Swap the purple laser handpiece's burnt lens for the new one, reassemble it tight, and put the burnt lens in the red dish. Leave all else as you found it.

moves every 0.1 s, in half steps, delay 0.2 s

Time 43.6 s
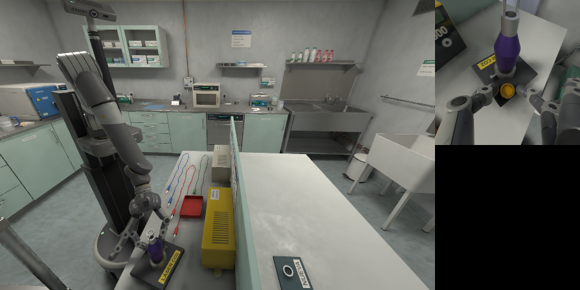C528 R439642336529573438411496454035t500469676i530619662m500528678r470619662e382502396

R504470509517526482500i500503497r500503497e477478510
R511476514524548469500i500503497r500503497e478484504
R517474519532566456500
R520474523532574450500i500505496
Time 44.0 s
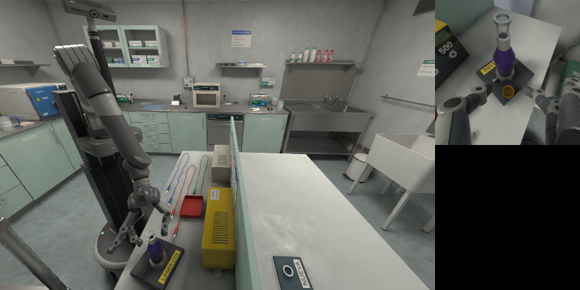C528 R440635337528575440407505463061t500457676i530617663m500542678r470617663e378496400

R519474521531576451500r500506495
R516476518531576451500i500505496
R516478515529576453500i500505496e477496490
R514476512528578454500i500504496r500505496e478498487
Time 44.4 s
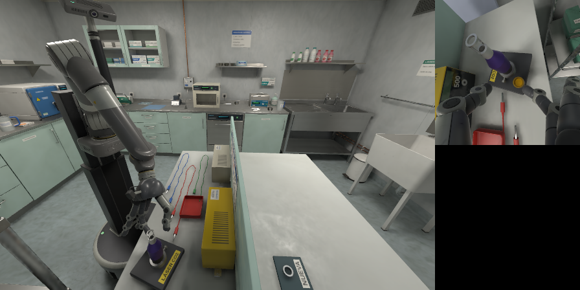C528 R444629341524579444411541520063t500456676i530619662m500542678r470616665e374493400

R514476509527580452500r500505496e480498490
R514476509527580452500i500504496r500505496
R513476508527580452500r500504496
R510474503526580455500
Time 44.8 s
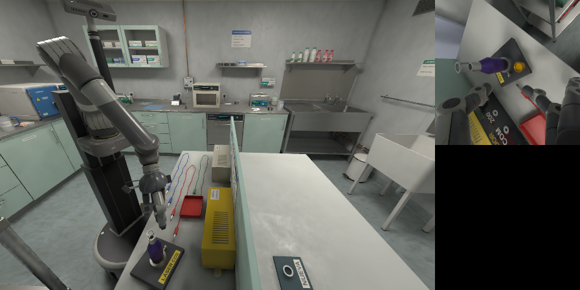C528 R447624344521583448460556573063t500456676i530621660m500542678r470621660e369493398

R510474500526580455500r500503497e482500493
R510474497526582458500e483502491
R506476495527582459500e486502491
R507474492525582461500i500505496r500504496e487500492
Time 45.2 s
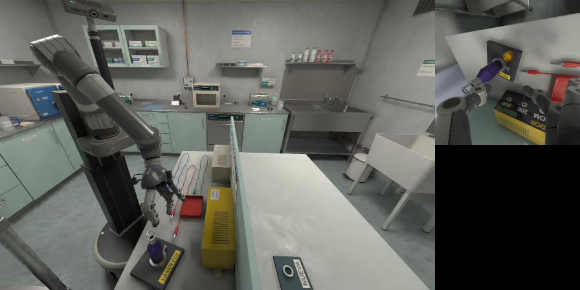C528 R450618345520585452530541586063t500456676i530621660m500542678r470621660e366492398

R505476486527584462500
R505476484529584465500i500503497
R504476482529584468500r500502498
R501476482528584471500
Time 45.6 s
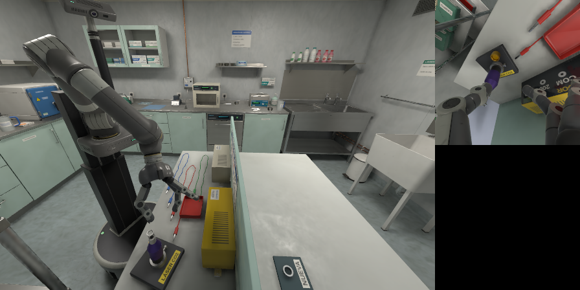C528 R451613344517589458585508552063t500456676i530624657m500542678r470622659e363492396

R500478480528584474500r500503497e494512485
R499478476527584477500r500505496e497516482
R498480471528586481500e502518483
R497480470528586484500r500503497
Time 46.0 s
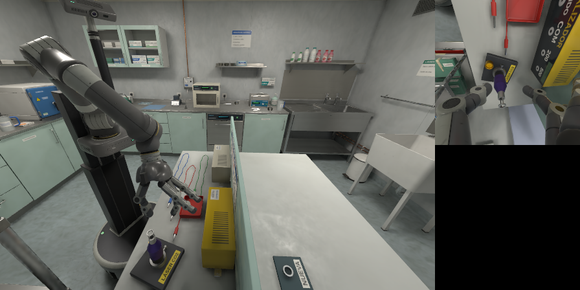C528 R451608340514594468597481487063t500456676i530625656m500542678r470621660e362494393

R496480468528586487500
R495482466526586491500
R495482464525586496500
R495484461523586500500e531540479
